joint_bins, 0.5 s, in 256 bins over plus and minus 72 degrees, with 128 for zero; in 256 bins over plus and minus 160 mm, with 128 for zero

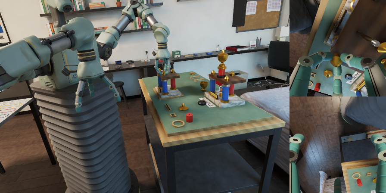R joints 96 38 -74 130 -119 127 139, 354 -147 233, 0 0 -100, 0 100 0, 142, tips 0 -82 147, 71 41 147, -71 41 147. L joints -15 133 -9 122 -77 58 106, 349 426 190, 0 0 -100, -14 99 0, 20, tips 0 15 146, 17 -10 146, -16 -10 146. Torso joints 384. Base. Camera 845 -537 463, -53 76 -37, 84 53 -10

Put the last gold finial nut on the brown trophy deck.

128 128 128 128 128 128 128 255 128 128 128 128 128 128 128 128 128 125 127 128 128 126 125 131 9 128 128 128 128 128 128 128 128 128 128 128 128 128
